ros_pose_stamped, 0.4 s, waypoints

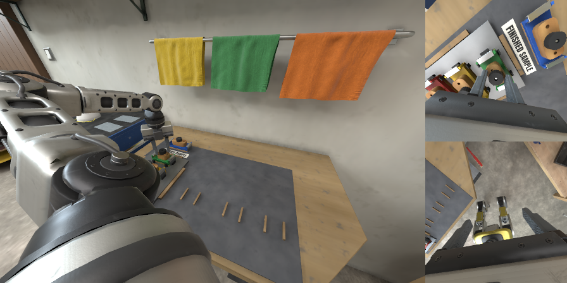R 280 -101 282, 0 0 -100, 0 -100 0, 110. L 187 605 73, 0 0 -100, 98 -21 0, 38. Base. Head 56 32. Camera 90 74 431, 47 70 -54, 83 -56 0
right_pose: {position: {x: 0.2803, y: -0.1005, z: 0.2816}, orientation: {x: 1.000, y: 0.000, z: 0.000, w: 0.000}}
right_gripper: {position: 0.1100}
left_pose: {position: {x: 0.1875, y: 0.6048, z: 0.0725}, orientation: {x: -0.778, y: -0.628, z: 0.001, w: 0.001}}
left_gripper: {position: 0.0379}
base: {forward: 0.0000, left: 0.0000, turn_left: 0.000}
head: {pan: 0.977, tilt: 0.566}

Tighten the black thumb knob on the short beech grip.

right_pose: {position: {x: 0.2802, y: -0.1005, z: 0.2815}, orientation: {x: 1.000, y: 0.000, z: 0.000, w: 0.000}}
left_pose: {position: {x: 0.1871, y: 0.6042, z: 0.0726}, orientation: {x: -0.425, y: -0.905, z: 0.001, w: 0.001}}
head: {pan: 0.972, tilt: 0.568}
